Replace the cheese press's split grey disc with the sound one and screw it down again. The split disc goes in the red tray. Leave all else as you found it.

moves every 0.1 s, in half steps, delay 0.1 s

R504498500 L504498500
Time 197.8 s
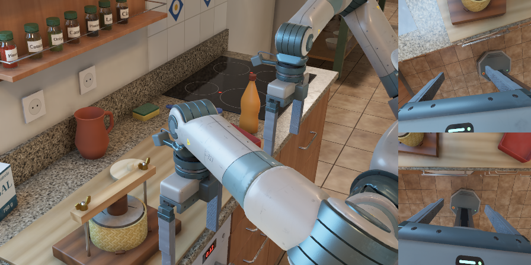C528 R556649516500600500559500581128e604569585 L501658428500600500559500581128e545593355

B501503501
B502510502
B504521504
R498500496 B505532506
L496502494 B507542509
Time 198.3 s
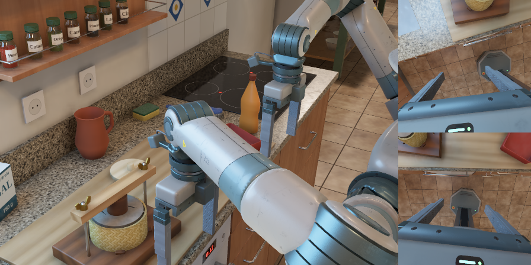C528 R551649510500600500558500582128e597569579 L496657422500600500558500582128e541593349

B509549511
B510555512
B510560512
B511562513
B511563513
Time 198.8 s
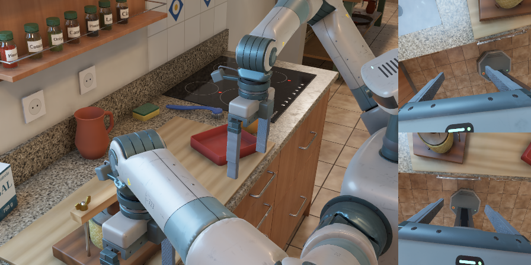C528 R527649485500600500554500584128e572569556 L477658394500600500554500584128e525593324

B511562513
B510559512
B509553512
B508546510
B507538508
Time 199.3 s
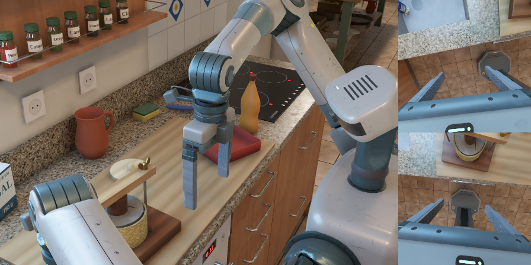C528 R505649458500600500550500586128e547569532 L459658365500600500550500586128e511593298

B505529506
B503519504
B502509502
hold
hold
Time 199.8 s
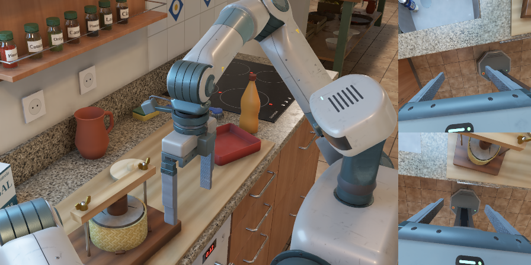C528 R499649451500600500549500587128e540569525 L454658357500600500549500587128e506592290

hold
hold
hold
E494501
R504498502 E474502
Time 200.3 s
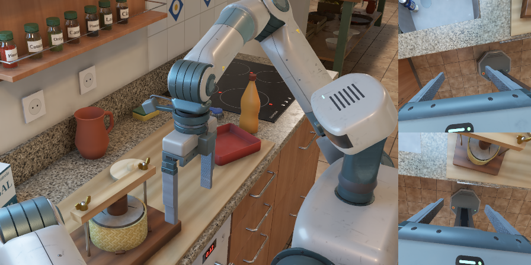C528 R499649450500600500549500587128e540569524 L454658357500600500549500587128e506593290

E443505
E408508
E379510
E361512
E357512
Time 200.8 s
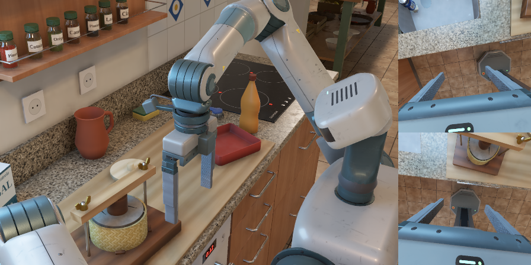C528 R499649451500600500549500587128e540569525 L454658357500600500549500587128e506593290

E367511
E391509
E425506
hold
hold
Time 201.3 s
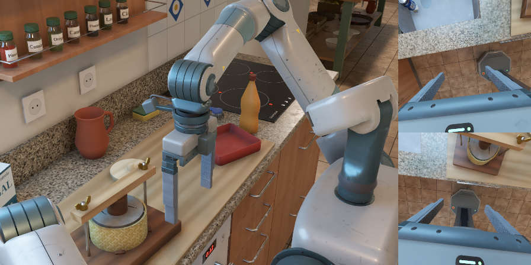C528 R499649451500600500549500587128e540569525 L454658357500600500549500587128e506593290

hold
hold
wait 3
R495488504500510500460
R483478507500522500460
R454472516500544500460
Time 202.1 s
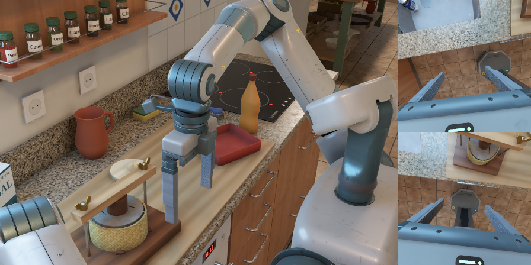C528 R499648451500600500552500586104e540568524 L454658357500600500549500587128e506593290

R424474524500564500467e495490472
R398482533502580501500e485492462
R383492537502586501500e474498457
R377500538500590503500e464506454
R376508539500592503500e456512451
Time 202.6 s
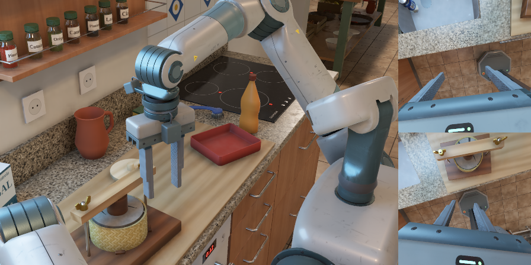C528 R480644457501600500587499550057e537567517 L454658357500600500549500587128e506593290

R376514539500592503500e450520447
R379518539500592503500e443526445
R380524537500592503500e437536443
R383530537500590503500e433544442
R392542534500586503500
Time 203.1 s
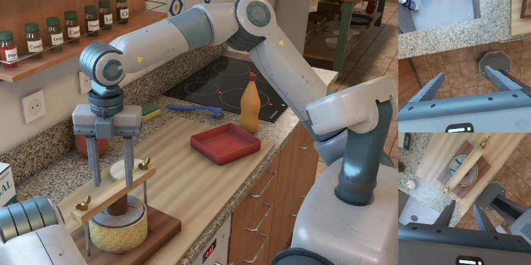C528 R453648465501600500599499484057e525573506 L454658357500600500549500587128e506593290

R410550529500576503500e437558465
R443550518502554501500e452554488
R473542510502530501500e469538502
R495526504e484520506
R503512502500504503500e493508503
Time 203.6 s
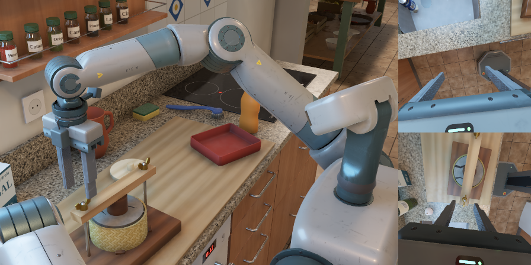C528 R438658469501600500583499444057e516582503 L454658357500600500549500587128e507593290

R504502501e497506500
hold
hold
hold
hold
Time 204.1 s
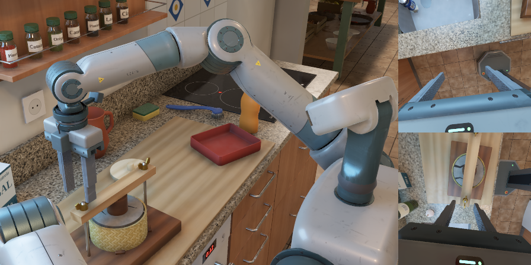C528 R438659469500600500582500443057e516582503 L454658357500600500549500587128e507593290

hold
R507496500
hold
R506496502
hold
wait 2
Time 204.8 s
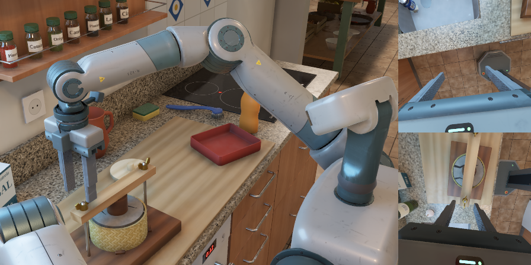C528 R439658469500600500582500443057e517582504 L454658357500600500549500587128e507593290

R506506502
R509516501
R508532503
R506540502
R503540502
R503532500
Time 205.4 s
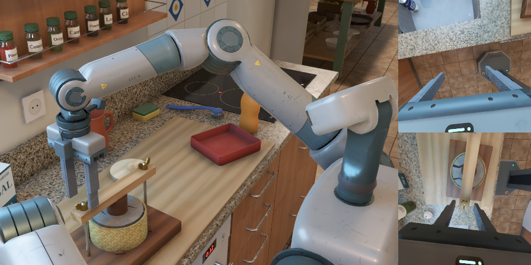C528 R439665469500600500582500443057e516583505 L454658357500600500549500587128e507593290

hold
R504506501
hold
hold
hold
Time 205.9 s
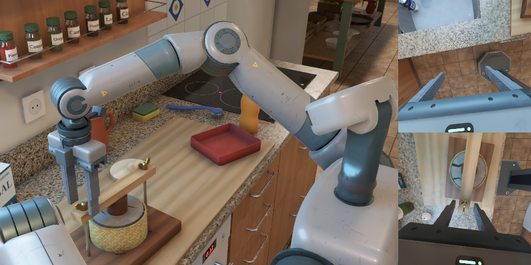C528 R439667469500600500582500443057e515584506 L454658357500600500549500587128e507593290

R502498501500500500460
R502498501500500500460
R503498500500500500462
R504498501
R504498501500476500500
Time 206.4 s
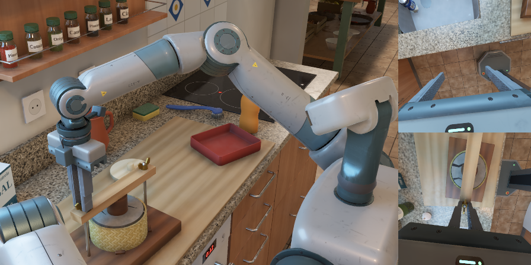C528 R439667470500600500582500443016e515584506 L454658357500600500549500587128e507593290

R504498501500436500500e491516513
R504498501500398500500
R504500501500378500500
R504500501498370499500e484540530
R504502501498368499500
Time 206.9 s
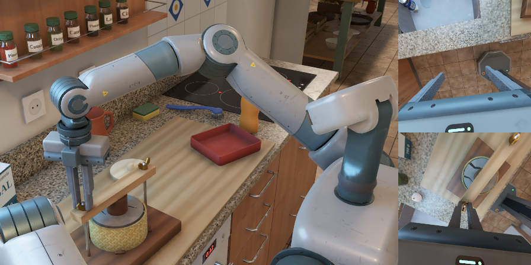C528 R439667469500600501600500506016e514589511 L454658357500600500549500587128e507593290

R503502500498392499500
R503502500500432500500
hold
hold
hold
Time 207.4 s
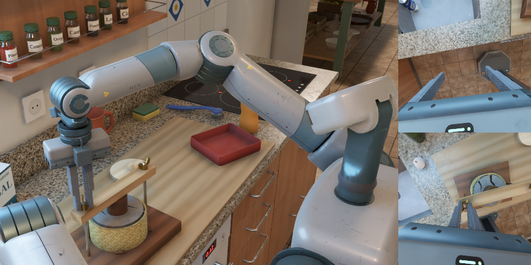C528 R439667470500600500585500553016e512593514 L454658357500600500549500587128e507593290

hold
R502498501
hold
hold
hold
R503498500500500500500
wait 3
R503498500500500500532
hold
hold
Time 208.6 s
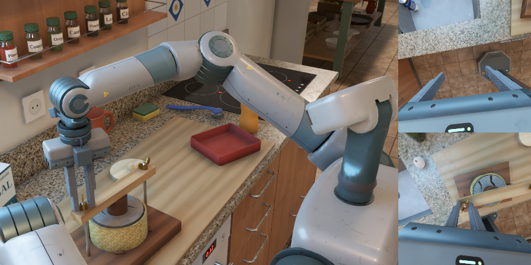C528 R439667469500600501585500553048e512593513 L454658357500600500549500587128e507593290

hold
R510498500
R533496492
R555494485
R567494492
R562496510
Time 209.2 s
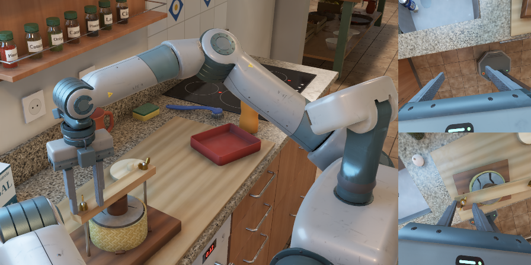C528 R445667468500600501585500553048e515589516 L454658357500600500549500587128e507593290

R546498535498502499500
R524498556
R495498565e508510530
R470498562e493518513
R451498541
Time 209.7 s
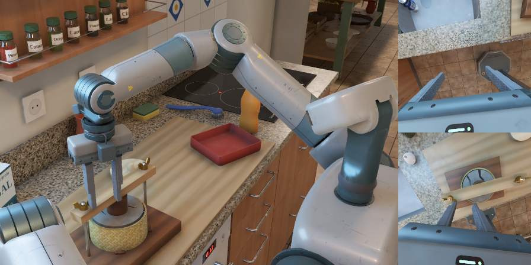C528 R450666476500600500585500552048e520589524 L454658357500600500549500587128e507593290

R445498515
R452498481
R470498456
R496498440
R521498436500500503500
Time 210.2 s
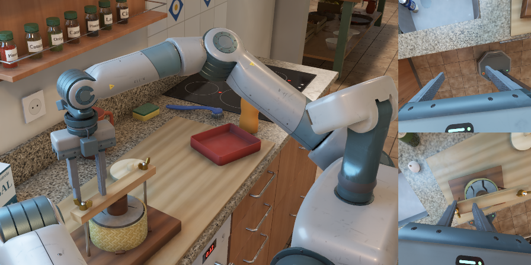C528 R441666476501600500585499552048e514593517 L454658357500600500549500587128e507593290

R544496448
R560496467e523472506
R562496500
R550496530
R525498555
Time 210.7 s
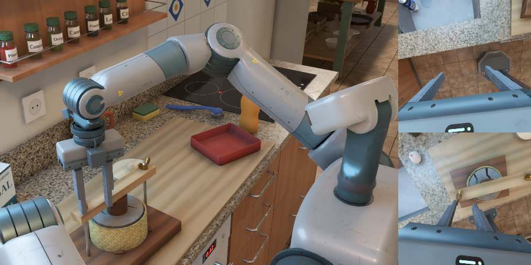C528 R449666468499600501585500552049e518587520 L454658357500600500549500587128e507593290

R500498566
R473498562
R455498546
R446500518
R450500487
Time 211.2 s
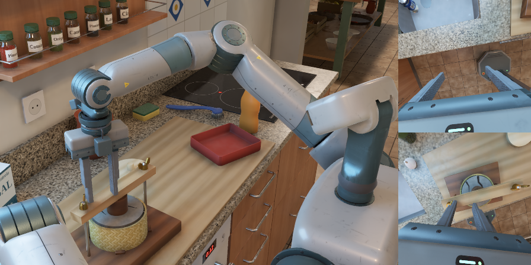C528 R446666479500600500585500552048e517592523 L454658357500600500549500587128e507593290

R467498460e468510448
R490498441e479498450
R518498437e494484464
R542496444
R559496466
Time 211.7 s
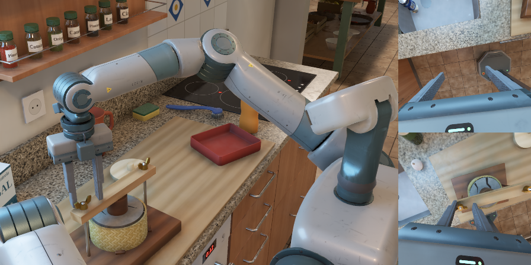C528 R442666471500600500585500552048e514591516 L454658357500600500549500587128e507593290

R562496495
R551498529
R532498552
R504498564
R477498563
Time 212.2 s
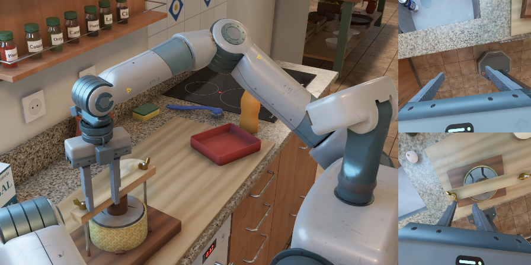C528 R451666472499600500585500552049e520588524 L454658357500600500549500587128e507593290

R456498547
R445498525
R450498491e464518454
R462498463e466510444
R486498444
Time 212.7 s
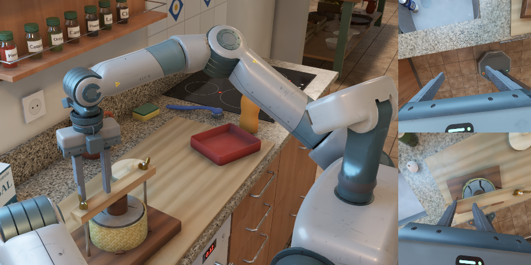C528 R442666478501600500585500552048e515592520 L454658357500600500549500587128e507593290

R512498435
R539498445
R558498460
R562496492
R554496521
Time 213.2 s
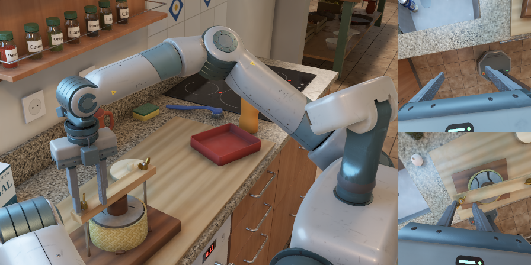C528 R446666467500600501585500552049e516588517 L454658357500600500549500587128e507593290

R532496548
R509496563
R481496565e500514520
R460498553
R447498526
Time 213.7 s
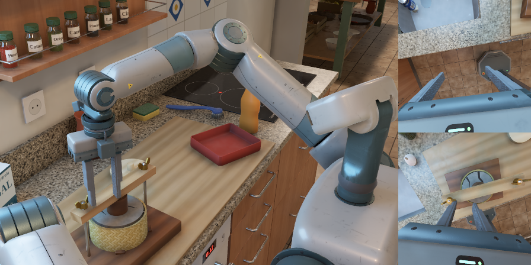C528 R449665477500600500585500552048e519589524 L454658357500600500549500587128e507593290

R448500497
R462498468
R481498447
R508498437
R534498438
